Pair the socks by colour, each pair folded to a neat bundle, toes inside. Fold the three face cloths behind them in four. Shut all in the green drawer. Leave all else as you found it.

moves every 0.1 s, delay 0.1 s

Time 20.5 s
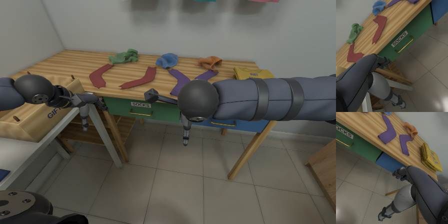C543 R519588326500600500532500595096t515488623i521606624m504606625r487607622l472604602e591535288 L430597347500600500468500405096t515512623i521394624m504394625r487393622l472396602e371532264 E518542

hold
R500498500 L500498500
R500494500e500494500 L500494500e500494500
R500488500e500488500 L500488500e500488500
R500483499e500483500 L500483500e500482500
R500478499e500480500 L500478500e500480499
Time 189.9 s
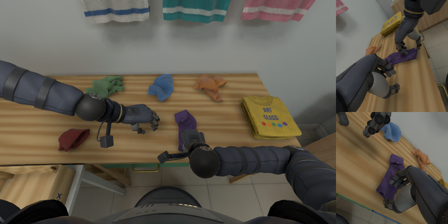C555 R519635303500600505500495600040t515519624i521574626m504575626r488575622l472576609e598609280 L483617313513599504407514466026t515474624i521433625m504432625r487432622l472430609e393522295 E500554

hold
R501505500500501499500
R502511500
R502513500500502500500
R503511500
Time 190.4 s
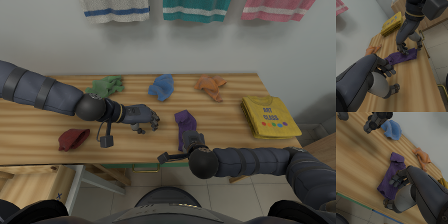C555 R520638303501600505501495600040t515519624i521574626m504575626r488575622l472576609e598609278 L483617313513599504407514466026t515474624i521433625m504432625r487432622l472430609e393522295 E500554

R502507499500502500500
R501503500
hold
R500500500
hold
R500501500
hold
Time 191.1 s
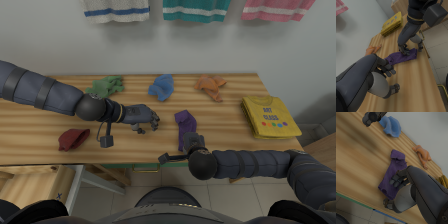C555 R520640303501600505503495600040t515519624i521574626m504575626r488575622l472576609e599610277 L483617313513599504407514466026t515474624i521433625m504432625r487432622l472430609e393522295 E500554

R500502500
hold
hold
R500501500
R500502500
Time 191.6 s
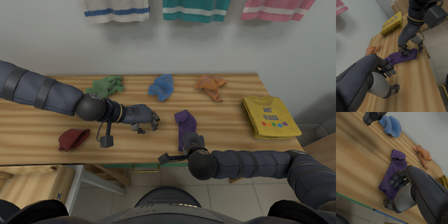C555 R520641303501600505503495600040t515519624i521574626m504575626r488575622l472576609e599610277 L483617313513599504407514466026t515474624i521433625m504432625r487432622l472430609e393522295 E500554

hold
R500502500
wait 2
Rt500504500i500496500m500496500r500495500l500496500
R500501501t500505500i500495500m500495500l500495500
R500501502i500495500m500495500r500494500l500495500
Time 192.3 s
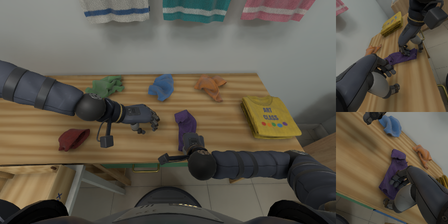C555 R520641303501600505503495600034t515522624i521571626m504572625r488571622l472573609e599610277 L483617313513599504407514466026t515474624i521433625m504432625r487432622l472430609e393522295 E500554

R500501503t500504500i500495500m500495500r500494500l501495500
R501502503t500503500i500495500m500495500r500494500l501495500
R501502503t500503500i500494500m500495500r500494500l500495500
R500502503t500503500i500494500m500495500r500494500l500495500
R500502503t500503500i500494500m500495500r500494500l500495500
